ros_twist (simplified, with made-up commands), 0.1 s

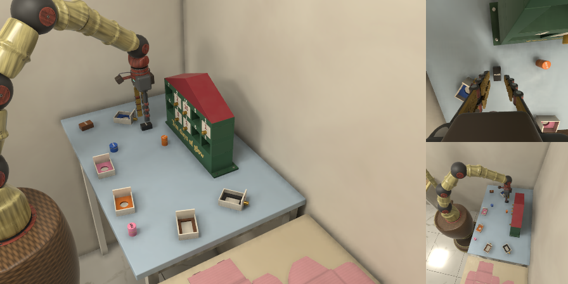R 652 97 70, 0 0 -100, -36 -93 0, 36. Base. Camera -149 -967 881, 61 54 -59, 67 -74 1

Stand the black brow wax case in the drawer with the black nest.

twist: {linear: {x: 0.004, y: 0.000, z: -0.090}, angular: {x: 0.00, y: 0.00, z: 0.00}}
gripper: {position: 0.036}
cmd_vel: {linear: {x: 0.000, y: 0.000}, angular: {z: 0.00}}
